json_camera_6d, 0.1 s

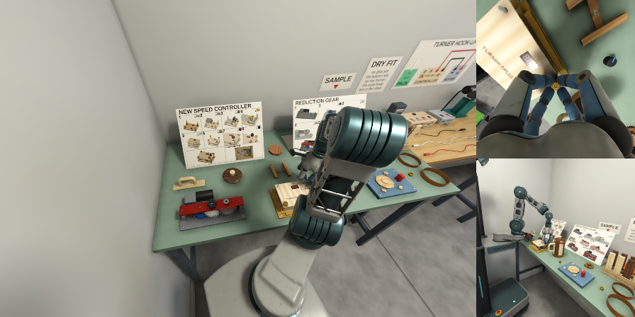R 306 93 776, 0 70 72, 91 -30 29, 15, tips 0 -17 157, 17 0 157, 0 17 157, -17 0 157. Base. Camera 699, 0 -70 -71
{"arm": {"position": [0.306, 0.093, 0.776], "rotation": [-0.420, -0.649, 0.634, 0.907, -0.301, 0.293], "gripper": 0.015, "thumb": [0.000, -0.017, 0.157], "index": [0.017, 0.000, 0.157], "middle": [0.000, 0.017, 0.157], "ring": [-0.017, 0.000, 0.157]}, "base": [0.000, 0.000, 0.000]}

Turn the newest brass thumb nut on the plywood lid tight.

{"arm": {"position": [0.306, 0.093, 0.776], "rotation": [0.029, -0.715, 0.699, 1.000, 0.020, -0.021], "gripper": 0.000, "thumb": [0.000, -0.009, 0.153], "index": [0.005, 0.000, 0.151], "middle": [0.000, 0.005, 0.151], "ring": [-0.005, 0.000, 0.151]}, "base": [0.000, 0.000, 0.000]}
